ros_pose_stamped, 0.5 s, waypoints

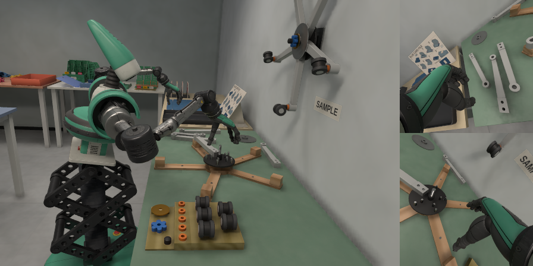R 491 -323 201, 0 1 -100, 99 11 0, 96, tips 15 -12 123, 21 106 124, 4 106 125, -13 107 122, -28 104 102. L 480 395 211, 0 1 -100, -100 9 0, 44, tips 15 -17 125, 21 -77 126, 4 -76 125, -13 -77 122, -28 -79 109. Base. Camera 1 -1307 590, 35 88 -31, 94 -35 6
right_pose: {position: {x: 0.4908, y: -0.3233, z: 0.2007}, orientation: {x: -0.666, y: -0.746, z: -0.004, w: 0.004}}
right_gripper: {position: 0.0960}
right_thumb: {thumb_x: 0.0149, thumb_y: -0.0120, thumb_z: 0.1231}
right_index: {index_x: 0.0211, index_y: 0.1056, index_z: 0.1242}
right_middle: {middle_x: 0.0039, middle_y: 0.1063, middle_z: 0.1253}
right_ring: {ring_x: -0.0125, ring_y: 0.1067, ring_z: 0.1216}
right_little: {little_x: -0.0282, little_y: 0.1044, little_z: 0.1022}
left_pose: {position: {x: 0.4796, y: 0.3948, z: 0.2106}, orientation: {x: -0.675, y: 0.738, z: 0.002, w: 0.004}}
left_gripper: {position: 0.0445}
left_thumb: {thumb_x: 0.0154, thumb_y: -0.0168, thumb_z: 0.1248}
left_index: {index_x: 0.0209, index_y: -0.0766, index_z: 0.1255}
left_middle: {middle_x: 0.0042, middle_y: -0.0760, middle_z: 0.1254}
left_ring: {ring_x: -0.0129, ring_y: -0.0773, ring_z: 0.1221}
left_little: {little_x: -0.0280, little_y: -0.0792, little_z: 0.1087}
base: {forward: 0.0000, left: 0.0000, turn_left: 0.000}

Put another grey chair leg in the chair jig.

right_pose: {position: {x: 0.4928, y: -0.3190, z: 0.2009}, orientation: {x: -0.666, y: -0.746, z: -0.001, w: 0.004}}
left_pose: {position: {x: 0.4817, y: 0.3992, z: 0.2074}, orientation: {x: -0.675, y: 0.738, z: 0.001, w: 0.001}}
left_gripper: {position: 0.0450}
left_thumb: {thumb_x: 0.0153, thumb_y: -0.0169, thumb_z: 0.1248}
left_middle: {middle_x: 0.0043, middle_y: -0.0760, middle_z: 0.1253}
left_ring: {ring_x: -0.0128, ring_y: -0.0774, ring_z: 0.1221}
left_little: {little_x: -0.0279, little_y: -0.0793, little_z: 0.1087}
base: {forward: 0.0403, left: 0.1054, turn_left: -0.008}
